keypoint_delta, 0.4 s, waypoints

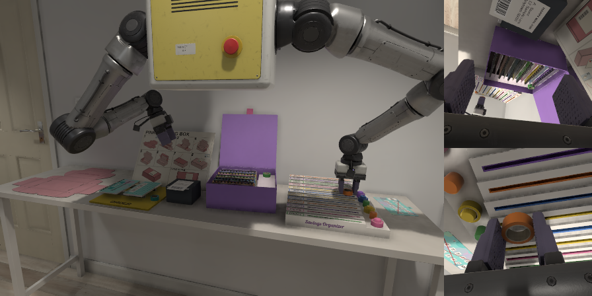R 465 338 906, 1 100 6, -96 0 27, 35. L -222 180 1065, 39 92 -1, 3 0 100, 94. Base. Camera 1253, 0 20 98, 100 0 0

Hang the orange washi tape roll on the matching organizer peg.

R562521441495499502507499500 L500500500 B500500500
